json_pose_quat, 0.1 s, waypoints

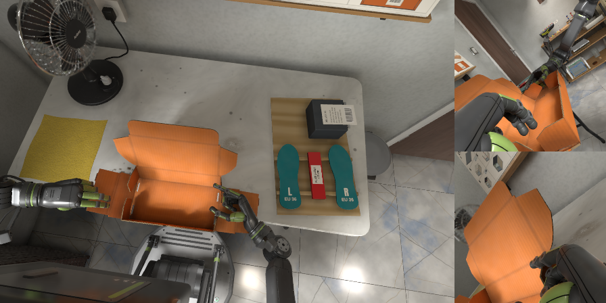R 277 -143 62, 0 100 -10, 100 1 10, 25, tips 21 32 124, 20 102 125, 6 43 74, -10 41 65, -21 39 59. L 227 191 89, 8 -47 -88, -17 86 -48, 46, tips 15 -16 124, 23 -77 125, 6 -77 125, -10 -41 66, -22 -39 60. Base. Camera 173 -187 809, 35 4 -94, 14 -99 1
{"right": {"position": [0.277, -0.143, 0.062], "rotation": [0.451, -0.498, -0.547, -0.499], "gripper": 0.025, "thumb": [0.021, 0.032, 0.124], "index": [0.020, 0.102, 0.125], "middle": [0.006, 0.043, 0.074], "ring": [-0.010, 0.041, 0.065], "little": [-0.021, 0.039, 0.059]}, "left": {"position": [0.227, 0.191, 0.089], "rotation": [0.019, -0.093, 0.964, -0.247], "gripper": 0.046, "thumb": [0.015, -0.016, 0.124], "index": [0.023, -0.077, 0.125], "middle": [0.006, -0.077, 0.125], "ring": [-0.010, -0.041, 0.066], "little": [-0.022, -0.039, 0.060]}, "base": [0.000, 0.000, 0.000]}

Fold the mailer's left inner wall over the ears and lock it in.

{"right": {"position": [0.274, -0.142, 0.053], "rotation": [0.456, -0.506, -0.543, -0.490], "gripper": 0.026, "thumb": [0.015, 0.032, 0.125], "index": [0.016, 0.102, 0.125], "middle": [0.006, 0.043, 0.075], "little": [-0.021, 0.039, 0.058]}, "left": {"position": [0.228, 0.190, 0.089], "rotation": [0.018, -0.093, 0.966, -0.241], "middle": [0.006, -0.078, 0.125], "little": [-0.021, -0.039, 0.060]}}
